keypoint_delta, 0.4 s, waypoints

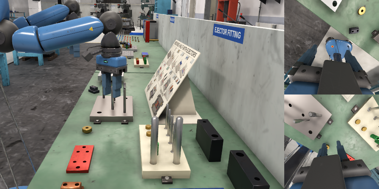R -96 264 836, 0 100 0, 79 0 -61, 34. L -341 216 1333, 0 100 0, 44 0 -90, 94. Base. Camera 398, 1 31 95, 100 -2 0

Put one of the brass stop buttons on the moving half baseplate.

R499499500 L500501500 B505401550
